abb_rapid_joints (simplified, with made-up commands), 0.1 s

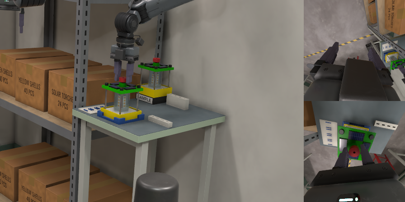R joints 16 38 -77 102 -49 -58 -18, 197 -143 934, 1 0 -100, -63 -78 0, 38. L joints -3 -9 18 107 -34 -103 15, 392 279 1072, 0 0 -100, 0 -100 0, 94. Torso joints 736. Base. Camera -1610 219 1339, 94 -25 -25, -24 -97 8
T_ROB_R: MoveAbsJ [16.4,38.3,-76.7,102.2,-49.4,-58.0,-17.7], v10, fine, tool0;
T_ROB_R: g_MoveTo 37.7;
T_ROB_L: MoveAbsJ [-3.2,-8.7,18.2,106.7,-34.3,-103.0,14.8], v10, fine, tool0;
T_ROB_L: g_MoveTo 94.0;
Set_torso [736.0];
Set_base [0.0,0.0,0.0];

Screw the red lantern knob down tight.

T_ROB_R: MoveAbsJ [23.4,38.3,-85.5,102.2,-49.4,-55.1,-38.3], v400, fine, tool0;
T_ROB_L: MoveAbsJ [-3.2,-8.8,18.2,106.7,-34.3,-103.0,14.8], v10, fine, tool0;
